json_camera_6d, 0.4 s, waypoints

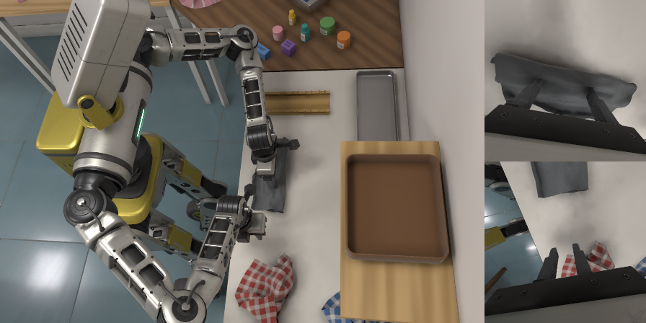R 29 205 1204, 26 45 85, 96 -2 -28, 29. L 96 31 1334, 24 45 86, -11 89 -44, 87. Base. Camera 1222, -17 -45 -88
{"right": {"position": [0.029, 0.205, 1.204], "rotation": [0.106, -0.892, 0.439, 0.960, -0.023, -0.278], "gripper": 0.029}, "left": {"position": [0.096, 0.031, 1.334], "rotation": [0.964, -0.012, -0.267, -0.110, 0.892, -0.438], "gripper": 0.087}, "base": [0.000, 0.000, 0.000]}

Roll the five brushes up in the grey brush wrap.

{"right": {"position": [0.028, 0.205, 1.205], "rotation": [0.106, -0.894, 0.434, 0.962, -0.018, -0.272], "gripper": 0.029}, "left": {"position": [0.112, 0.031, 1.330], "rotation": [0.965, -0.010, -0.262, -0.111, 0.890, -0.441], "gripper": 0.087}, "base": [0.000, 0.000, 0.001]}
